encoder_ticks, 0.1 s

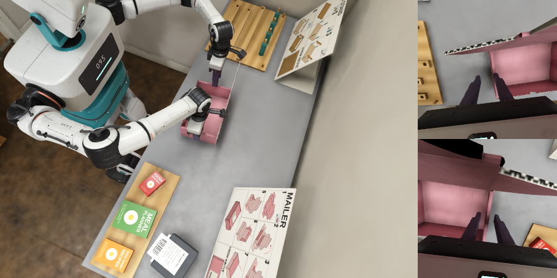R joints 108 9 -112 78 -68 76 -121, 498 -20 65, 0 0 -100, 6 -100 0, 40. L joints 84 46 -73 96 -92 102 -127, 483 237 89, 1 -2 -100, 6 -100 2, 40. Torso joints 352. Base. Camera 629 -389 959, -9 37 -92, 94 34 5
3280,2151,774,2930,1278,2915,667,40,3008,2573,1215,3144,1002,3209,602,40,352,0,0,2048

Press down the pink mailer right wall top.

3309,2171,795,2926,1297,2957,648,40,3000,2568,1203,3141,988,3204,602,40,351,0,0,2048
